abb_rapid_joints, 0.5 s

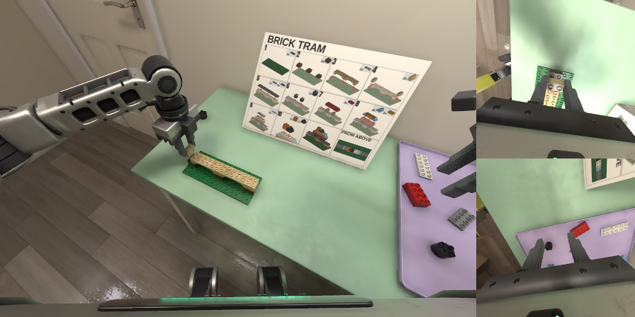R joints 80 100 -74 128 -85 94 -33, 280 -401 171, 0 0 -100, 88 -48 0, 46. L joints 68 35 -73 98 73 -96 121, 450 141 73, 0 0 -100, 88 -48 0, 30. Torso joints 354. Base. Head -1 53. Camera 114 -1 459, 61 -1 -80, -1 -100 0
T_ROB_R: MoveAbsJ [80.2,100.2,-74.2,127.9,-84.8,93.8,-33.2], vmax, fine, tool0;
T_ROB_R: g_MoveTo 46.3;
T_ROB_L: MoveAbsJ [68.0,35.4,-73.3,98.4,72.9,-95.9,120.7], vmax, fine, tool0;
T_ROB_L: g_MoveTo 30.3;
Set_torso [354.0];
Set_base [0.0,0.0,0.0];
Set_head [-0.7,52.7];

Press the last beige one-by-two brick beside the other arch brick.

T_ROB_L: MoveAbsJ [65.6,35.1,-74.3,96.9,70.7,-93.0,119.7], vmax, fine, tool0;
T_ROB_L: g_MoveTo 0.0;
